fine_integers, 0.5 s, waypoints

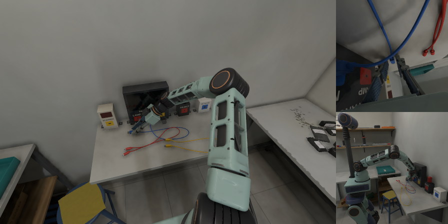R 594 166 27, 6 71 -70, -100 8 0, 26. Base. Camera 1 115 681, 72 -18 -67, -24 -97 0
59447,16578,2736,-16692,18110,7052,2614,0,0,0

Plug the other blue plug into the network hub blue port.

59438,16573,2723,-16692,18109,7053,0,9,1,0
